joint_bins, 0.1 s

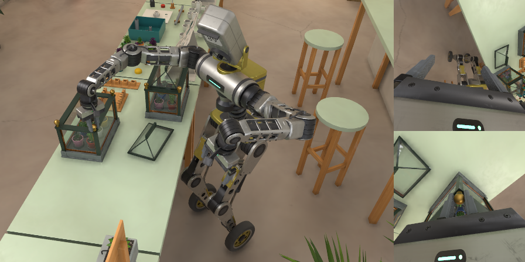R joints 99 30 -105 56 -77 86 -73, 584 -249 205, 0 0 -100, 99 13 0, 23. L joints -35 117 51 84 -55 100 -162, 419 374 382, 0 -26 -97, 0 -97 26, 110. Torso joints 402. Base. Camera 1031 1019 1315, -48 -58 -66, -79 61 4

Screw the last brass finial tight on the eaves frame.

128 128 127 128 129 127 167 32 128 128 128 128 128 128 128 255 128 128 128 128
